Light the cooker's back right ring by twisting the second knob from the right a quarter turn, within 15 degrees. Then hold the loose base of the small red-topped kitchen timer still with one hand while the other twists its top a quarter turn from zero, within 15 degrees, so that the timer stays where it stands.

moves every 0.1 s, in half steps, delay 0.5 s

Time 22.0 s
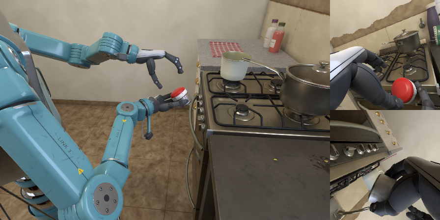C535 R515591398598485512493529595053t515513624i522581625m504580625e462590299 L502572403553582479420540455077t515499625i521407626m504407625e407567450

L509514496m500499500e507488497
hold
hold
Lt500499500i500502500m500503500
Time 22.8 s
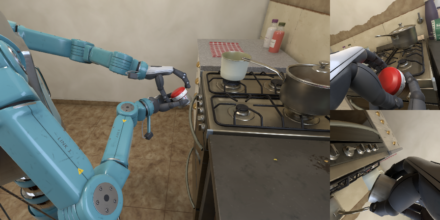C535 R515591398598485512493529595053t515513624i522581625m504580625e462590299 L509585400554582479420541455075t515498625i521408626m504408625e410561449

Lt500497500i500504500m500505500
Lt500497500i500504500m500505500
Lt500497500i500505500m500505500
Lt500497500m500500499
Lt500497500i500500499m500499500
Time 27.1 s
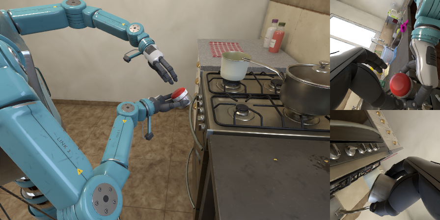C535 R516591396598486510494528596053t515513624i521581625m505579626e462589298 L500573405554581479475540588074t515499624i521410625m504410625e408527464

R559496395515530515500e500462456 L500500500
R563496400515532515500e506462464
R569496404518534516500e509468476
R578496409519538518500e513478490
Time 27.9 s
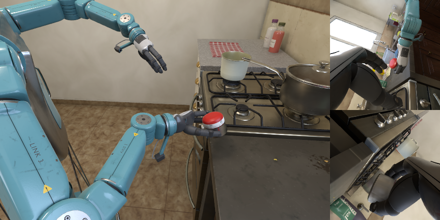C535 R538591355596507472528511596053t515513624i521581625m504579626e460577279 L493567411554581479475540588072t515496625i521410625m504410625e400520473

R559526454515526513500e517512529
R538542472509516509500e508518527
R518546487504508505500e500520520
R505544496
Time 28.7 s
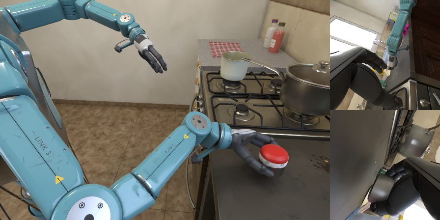C535 R566598327570537439566501576053t515512624i521581625m504579626e468575285 L493567411554581479475540588072t515496625i521410625m504410625e400520472

hold
hold
Rt501515498i500489499m500495499
Rt499500500i500499500m500499500
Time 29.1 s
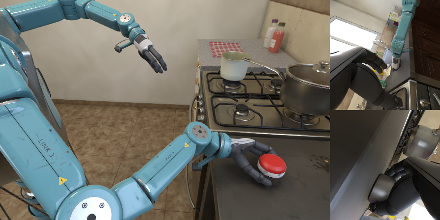C535 R567605327570538439566500575053t515513624i521581625m504579626e467579287 L493567411554581479475540588072t515496625i521410625m504410625e400520473

Rt500499500i500501500m500501500
R500500500t500499500i500502500m500502500
Rt500499500i500502500m500502500
Rt500498500i500503500m500503500
Rt500493500i500508500m500508500
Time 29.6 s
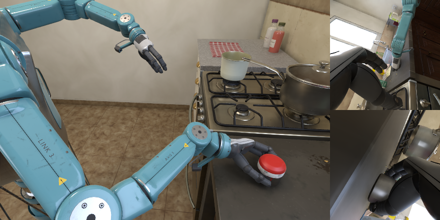C535 R566605327570538439566500575053t515512624i521581625m504579626e466579287 L493567411554581479475540588072t515496625i521410625m504410625e400520473

Rt500493500m500508500
Rt500496500i500504500
hold
R495496504t500496500i500504500m500505500
R486490513t500491500i500509500m500509500
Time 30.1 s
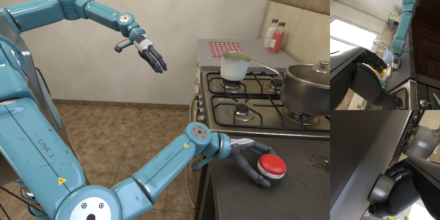C535 R566605327570538439566500575060t515509624i521584625m504582626e466579287 L493567411554581479475540588072t515496625i521410625m504410625e400520473

R473480523
R463470534i500504500m500505499
R454464540
R453462543
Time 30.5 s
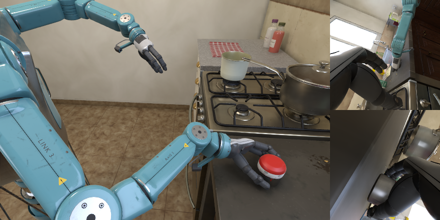C535 R566605327570538439566500575073t515503624i521591626m504590626e466579287 L493567411554581479475540588072t515496625i521410625m504410625e400520473

R453462543
R454464540
R459468536
R469474529
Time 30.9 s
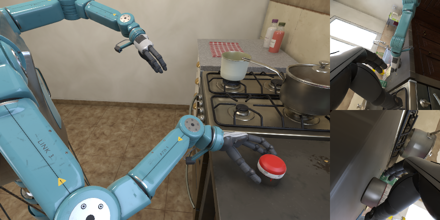C535 R561601332570538439566500575090t515494624i521600626m504599626e466579287 L493567411554581479475540588072t515496625i521410625m504410625e400520473

R479484518
R491494509
hold
hold
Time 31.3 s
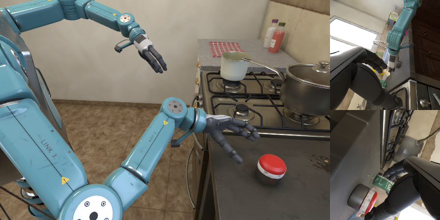C535 R551593340570538439566500576091t515494624i521599626m504599625e466581290 L493567411554581479475540588072t515496625i521410625m504410625e400520473

hold
hold
hold
hold
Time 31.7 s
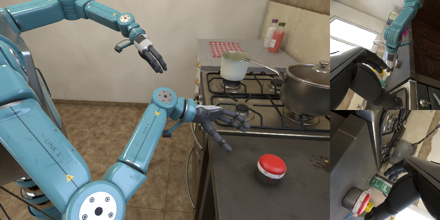C535 R546589345570538439566500575091t515494624i521599626m504599625e466582292 L493567411554581479475540588072t515496625i521410625m504410625e400520473

hold
hold
hold
hold
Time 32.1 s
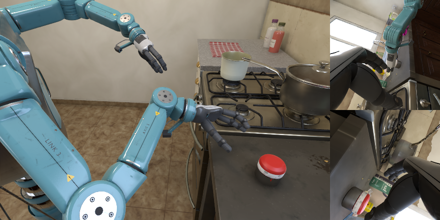C535 R546589345570538439566500575091t515494624i521599626m504599625e466582292 L493567411554581479475540588072t515496625i521410625m504410625e400520473

hold
hold
hold
hold
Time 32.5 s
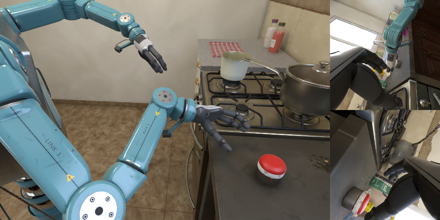C535 R546589345570538439566500575091t515494624i521599626m504599625e466582292 L493567411554581479475540588072t515496625i521410625m504410625e400520473

done
